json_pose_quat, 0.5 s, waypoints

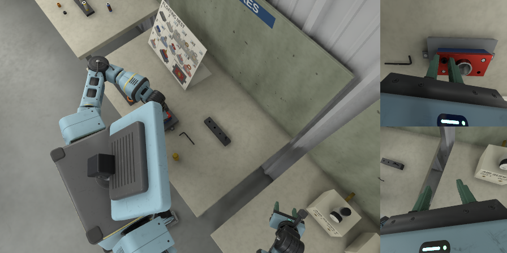R 530 -415 276, 52 39 -76, 59 -81 0, 58. L 335 269 76, 0 -1 -100, 10 99 -1, 22. Base. Camera 209 -311 1390, 16 33 -93, 85 -53 -4
{"right": {"position": [0.530, -0.415, 0.276], "rotation": [0.109, -0.892, -0.292, -0.327], "gripper": 0.058}, "left": {"position": [0.335, 0.269, 0.076], "rotation": [0.000, 0.051, 0.999, -0.005], "gripper": 0.022}, "base": [0.000, 0.000, 0.000]}

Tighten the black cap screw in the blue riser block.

{"left": {"position": [0.334, 0.269, 0.076], "rotation": [-0.001, -0.487, 0.873, -0.002]}}
